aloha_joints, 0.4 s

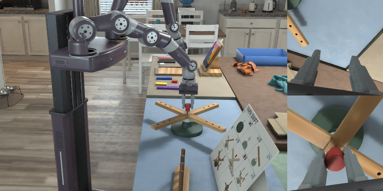R joints -39 81 21 30 -1 47 -61, 471 146 141, 1 -1 -100, -98 -20 -1, 33. L joints 30 17 41 106 4 -3 -4, 387 379 309, 27 16 -95, -50 87 0, 54. Torso joints 926. Base. Camera 783 -1507 808, -30 89 -34, 95 32 0
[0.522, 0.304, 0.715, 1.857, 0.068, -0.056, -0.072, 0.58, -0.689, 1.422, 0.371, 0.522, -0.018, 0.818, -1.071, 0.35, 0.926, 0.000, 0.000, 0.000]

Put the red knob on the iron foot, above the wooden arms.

[0.522, 0.306, 0.716, 1.856, 0.068, -0.057, -0.072, 0.58, -0.688, 1.455, 0.357, 0.505, -0.019, 0.816, -1.072, 0.25, 0.926, 0.000, 0.000, 0.000]
